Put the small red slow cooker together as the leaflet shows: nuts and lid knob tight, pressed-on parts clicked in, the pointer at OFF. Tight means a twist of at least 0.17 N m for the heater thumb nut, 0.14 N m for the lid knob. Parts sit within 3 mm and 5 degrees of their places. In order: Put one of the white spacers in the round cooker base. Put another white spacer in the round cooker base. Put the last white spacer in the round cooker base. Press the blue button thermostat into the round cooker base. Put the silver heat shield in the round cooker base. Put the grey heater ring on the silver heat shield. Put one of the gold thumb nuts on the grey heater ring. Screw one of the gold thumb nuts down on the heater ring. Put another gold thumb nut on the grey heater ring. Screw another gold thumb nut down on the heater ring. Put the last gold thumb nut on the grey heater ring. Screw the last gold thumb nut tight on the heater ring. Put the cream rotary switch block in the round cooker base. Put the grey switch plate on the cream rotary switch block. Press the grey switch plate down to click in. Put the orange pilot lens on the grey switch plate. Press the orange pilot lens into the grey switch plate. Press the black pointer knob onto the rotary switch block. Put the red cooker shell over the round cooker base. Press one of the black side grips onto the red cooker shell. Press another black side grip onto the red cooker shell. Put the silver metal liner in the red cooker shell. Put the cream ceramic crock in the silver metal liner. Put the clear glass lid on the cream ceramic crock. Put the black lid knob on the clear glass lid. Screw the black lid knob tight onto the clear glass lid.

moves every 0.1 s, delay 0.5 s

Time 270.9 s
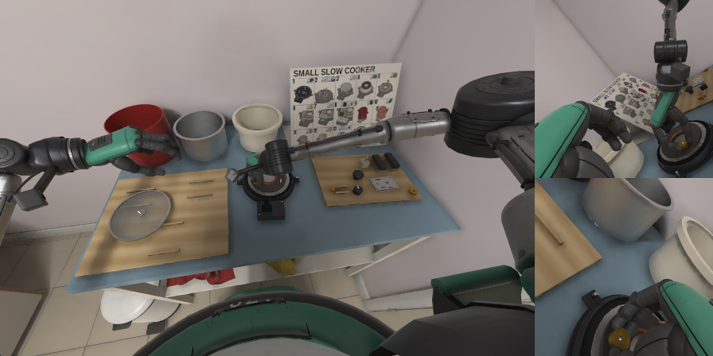C552 R494615341500600501459500591015t514534624i524564624m506565625r490543556l478542550e583536308 L442580323551582528428558462046t515484625i524423625m506423625r490460566l479461560e396586227 E491548

R500499500
R500499500500501500500
hold
R500499500500502500500
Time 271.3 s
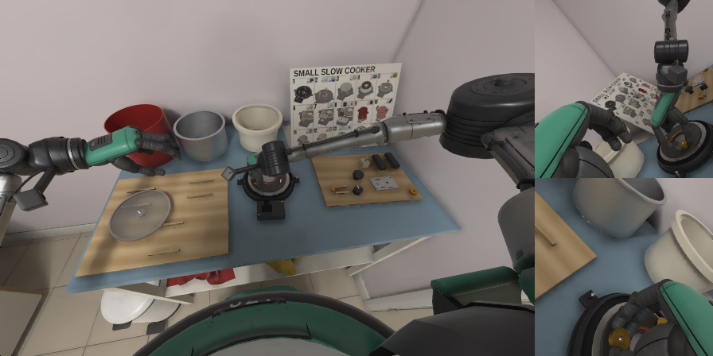C552 R494616341500600500469500595015t514534624i524564624m506565625r490543556l478542550e581538309 L442580323551582528428558462046t515484625i524423625m506423625r490460566l479461560e396586227 E491548

R500499500500505500500
R500499500500509500500
R500499500500507500500
hold
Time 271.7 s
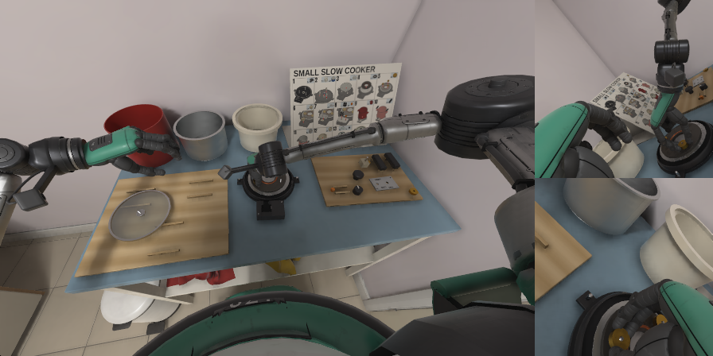C552 R494615341500600500472500596016t514534624i523564625m506566625r490543556l478542550e581538309 L442580323551582528428558462046t515484625i524423625m506423625r490460566l479461560e396586226 E491548

hold
hold
hold
hold
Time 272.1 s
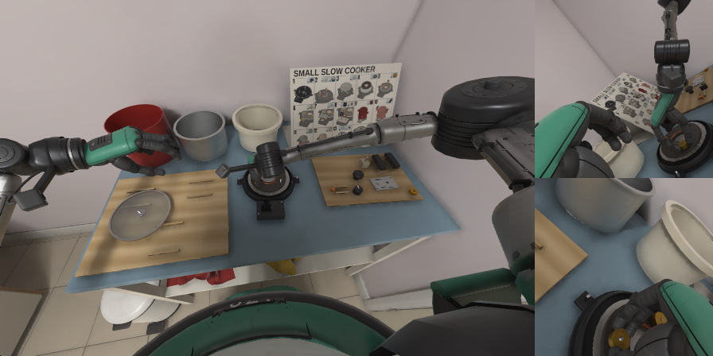C552 R494615341500600500480500598016t514534624i523564625m506566625r490543556l478542550e579539309 L442580323551582528428558461046t515484625i524423625m506423625r490460566l479461560e396586226 E491548

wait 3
R500499500500505500500
R500499500500509500500e491498503
R500499500500507500500
hold
hold
Rt508521492i498490496m500488495
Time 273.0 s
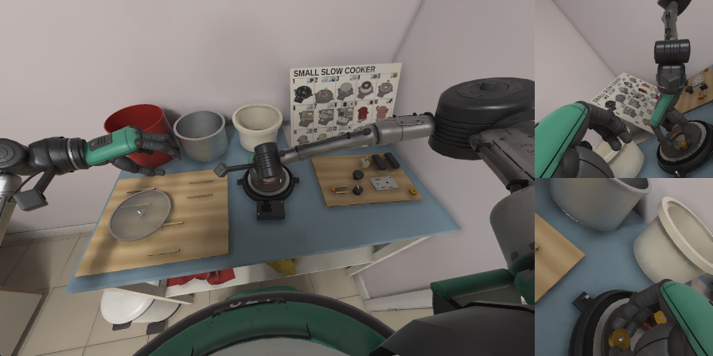C552 R494615341500600500481500598016t514534624i523564625m506566625r490543556l478542550e579539310 L442580323551582528428558462046t515484625i524423625m506423625r490460566l479461560e396586226 E491548

Rt503507498i499497499m500496499
Rt500499500i500501500m500501500
Rt500499500i500501500
Rt501499500i500502500m500502500
